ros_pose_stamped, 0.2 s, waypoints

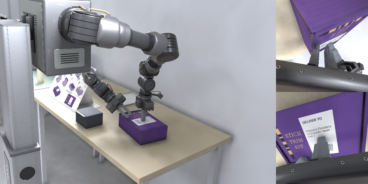R 499 -46 92, 4 8 -100, -6 -99 -8, 0. L 450 25 97, 41 -74 -53, 76 -4 65, 14. Base. Camera -339 -1161 716, 55 77 -32, 83 -56 6
right_pose: {position: {x: 0.4988, y: -0.0456, z: 0.0917}, orientation: {x: -0.998, y: 0.031, z: -0.018, w: 0.042}}
right_gripper: {position: 0.0000}
left_pose: {position: {x: 0.4502, y: 0.0245, z: 0.0967}, orientation: {x: 0.718, y: 0.498, z: -0.048, w: 0.484}}
left_gripper: {position: 0.0136}
base: {forward: 0.0000, left: 0.0000, turn_left: 0.000}

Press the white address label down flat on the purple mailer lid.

right_pose: {position: {x: 0.4723, y: -0.0436, z: 0.0916}, orientation: {x: -0.999, y: 0.031, z: 0.006, w: 0.032}}
right_gripper: {position: 0.0400}
left_pose: {position: {x: 0.4524, y: 0.0262, z: 0.0917}, orientation: {x: 0.721, y: 0.500, z: -0.043, w: 0.479}}
left_gripper: {position: 0.0142}
base: {forward: -0.0001, left: 0.0000, turn_left: 0.000}
